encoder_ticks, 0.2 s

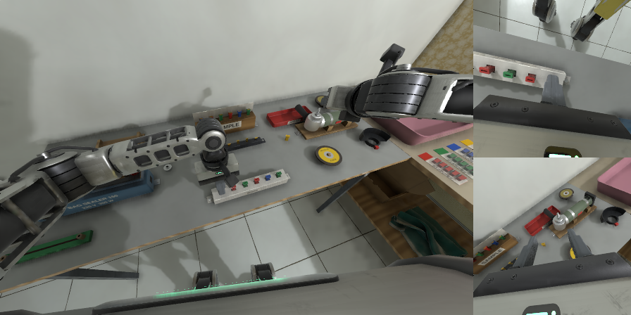R joints 113 73 -120 133 33 -73 -89, 476 -329 262, 77 -27 -57, -33 -95 0, 60. L joints 59 19 -81 100 71 -94 91, 342 17 63, -17 -3 -99, -21 98 0, 0. Torso joints 430. Base. Head -6 52. Camera 115 -8 516, 61 -6 -79, -10 -99 0
3333,2883,678,3560,2420,1214,1038,60,2723,2266,1132,3189,2859,980,3079,0,430,0,0,2048,1981,2640

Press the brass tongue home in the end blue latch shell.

3334,2884,679,3560,2421,1214,1038,60,2732,2266,1138,3192,2873,968,3070,0,431,0,0,2048,1980,2640
